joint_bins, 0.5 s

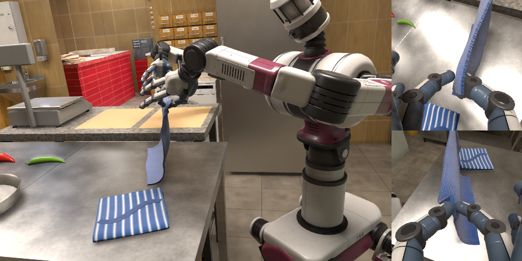R joints 103 100 111 98 145 79 -155, 464 -444 225, 42 76 -49, 90 -42 12, 0, tips 0 -12 146, 23 77 145, 0 4 148, -23 77 145. L joints 113 11 103 80 109 58 -131, 590 -175 219, 9 -75 -65, -92 19 -35, 0, tips 0 8 146, 23 -77 145, 0 -10 148, -23 -77 145. Torso joints 151. Camera 1024 667 446, -50 -80 -32, -83 55 -8

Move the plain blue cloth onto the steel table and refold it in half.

130 168 113 180 133 124 145 0 128 128 128 128 128 128 128 128 128 128 128 128 122 147 124 170 146 144 150 0 128 128 128 128 128 128 128 128 128 128 128 128 128
